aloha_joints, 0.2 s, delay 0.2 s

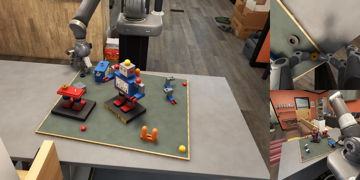R joints 8 42 -41 129 50 37 32, 345 -287 17, 0 1 -100, -74 -67 0, 21, tips 0 -25 157, 30 103 172, 0 19 159, -30 102 173. Torso joints 788. Base. Camera 1499 43 752, -80 -1 -60, -4 100 5
[0.140, 0.739, -0.723, 2.243, 0.869, 0.639, 0.563, 0.14, 0.000, -0.025, 0.157, 0.030, 0.103, 0.172, 0.000, 0.019, 0.159, -0.030, 0.102, 0.173, 0.788, 0.000, 0.000, 0.000]

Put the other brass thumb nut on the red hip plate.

[-0.008, 0.718, -0.826, 2.162, 0.709, 0.774, 0.755, 0.04, 0.000, -0.020, 0.156, 0.030, 0.097, 0.175, 0.000, 0.012, 0.157, -0.030, 0.098, 0.175, 0.788, 0.000, 0.000, 0.000]
